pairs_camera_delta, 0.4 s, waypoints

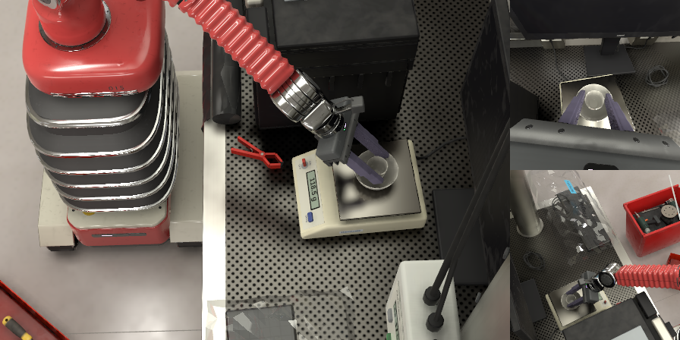R 254 -8 1749, 64 48 59, -26 87 -42, 49. Camera 1696, -4 -45 -89

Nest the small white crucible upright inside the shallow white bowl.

position x=-7 y=-32 z=-54 rotation rx=+0.1 ry=+0.0 rz=+0.0
